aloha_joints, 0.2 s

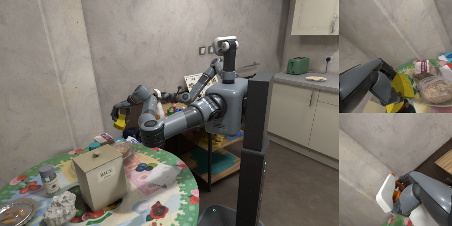R joints 93 77 -123 122 -39 -57 -130, 600 -107 294, 61 79 -3, 79 -61 -1, 36, tips 17 25 123, 27 83 125, 6 72 124, -15 73 121. L joints 40 79 -37 131 36 -84 77, 582 275 285, 23 12 -96, -92 -30 -26, 31, tips 17 -16 124, 25 -63 125, 6 -62 125, -14 -61 122. Torso joints 652. Base. Camera -263 1102 762, 49 -79 -37, -86 -51 -5
[0.698, 1.373, -0.639, 2.284, 0.624, -1.472, 1.343, 0.32, 0.017, -0.016, 0.124, 0.025, -0.063, 0.125, 0.006, -0.062, 0.125, -0.014, -0.061, 0.122, 1.622, 1.345, -2.155, 2.132, -0.685, -0.997, -2.264, 0.38, 0.017, 0.025, 0.123, 0.027, 0.083, 0.125, 0.006, 0.072, 0.124, -0.015, 0.073, 0.121, 0.652, 0.000, 0.000, 0.000]

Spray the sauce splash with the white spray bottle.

[0.693, 1.380, -0.634, 2.294, 0.624, -1.473, 1.348, 0.16, 0.017, -0.025, 0.123, 0.025, -0.058, 0.125, 0.006, -0.060, 0.124, -0.014, -0.060, 0.121, 1.627, 1.354, -2.156, 2.145, -0.678, -0.997, -2.274, 0.22, 0.020, 0.032, 0.122, 0.027, 0.081, 0.125, 0.006, 0.067, 0.123, -0.015, 0.074, 0.121, 0.653, -0.047, -0.002, 0.111]
